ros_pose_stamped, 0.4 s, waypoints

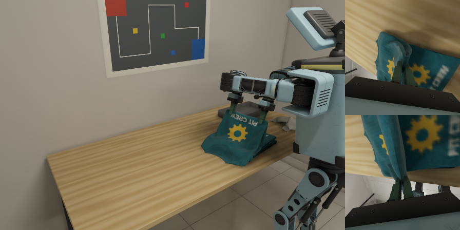R 282 140 184, -7 34 -94, 21 -91 -35, 7. L 480 187 181, -9 35 -93, 20 -91 -36, 7. Base. Camera -590 1231 779, 80 -46 -39, -50 -86 -2
right_pose: {position: {x: 0.2821, y: 0.1398, z: 0.1845}, orientation: {x: -0.978, y: -0.110, z: 0.018, w: 0.176}}
right_gripper: {position: 0.0073}
left_pose: {position: {x: 0.4796, y: 0.1866, z: 0.1814}, orientation: {x: -0.978, y: -0.105, z: 0.024, w: 0.181}}
left_gripper: {position: 0.0070}
base: {forward: 0.0000, left: 0.0000, turn_left: 0.000}

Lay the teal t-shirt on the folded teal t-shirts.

right_pose: {position: {x: 0.3063, y: 0.0307, z: 0.0908}, orientation: {x: -0.970, y: -0.111, z: 0.022, w: 0.216}}
right_gripper: {position: 0.0044}
left_pose: {position: {x: 0.5046, y: 0.0779, z: 0.0872}, orientation: {x: -0.970, y: -0.108, z: 0.026, w: 0.216}}
left_gripper: {position: 0.0048}
base: {forward: 0.0000, left: 0.0002, turn_left: 0.000}
